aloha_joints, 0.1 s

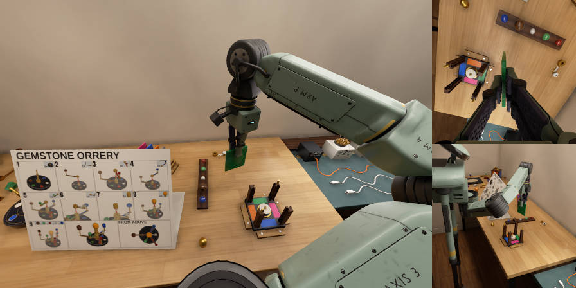R joints 69 114 -59 114 -55 105 -63, 585 -23 221, 1 0 -100, 87 49 1, 5. Torso joints 592. Base. Camera 242 9 513, 78 8 -62, 10 -99 0
[1.206, 1.984, -1.033, 1.984, -0.958, 1.837, -1.106, 0.04, 0.592, 0.000, 0.000, 0.000]

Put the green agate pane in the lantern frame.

[1.360, 1.978, -0.997, 1.984, -0.936, 1.873, -1.082, 0.00, 0.590, 0.000, 0.000, 0.000]
